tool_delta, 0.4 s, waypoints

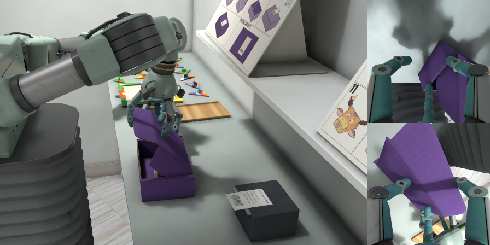R -78 468 935, -18 98 -2, -62 -10 78, 85, tips 0 -50 147, 47 27 147, -42 22 146. L -68 558 1061, 6 92 -39, 93 -20 -32, 80, tips 0 48 147, 41 -24 147, -42 -24 146. Base. Camera 1386, 0 44 90, 100 -1 0

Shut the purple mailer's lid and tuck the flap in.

R485490529510484500493t500499500i493497500m503501500 L503497511500503500500t500500500i500500500m505495502 B500500500
